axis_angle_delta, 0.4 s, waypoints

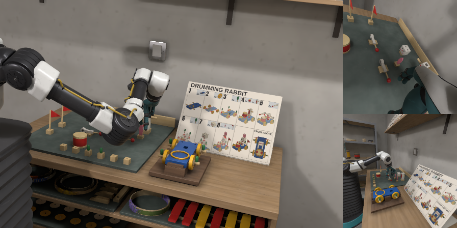R 472 -450 121, -12 0 -99, 86 51 -10, 71, tips 15 4 124, 24 90 126, 6 90 125, -10 40 66, -22 39 60. Base. Camera -1022 -765 690, 94 12 -32, 16 -98 9

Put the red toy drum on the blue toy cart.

position: -2.7 15.2 -1.0; rotation: 0.09 -0.11 0.99 20.1; gripper: 7.2; thumb: 0.0 0.0 0.0; index: 0.0 0.0 0.0; middle: 0.0 0.0 0.0; ring: -0.1 0.0 0.0; little: 0.0 0.0 0.0
base: 0.0 0.0 0.0
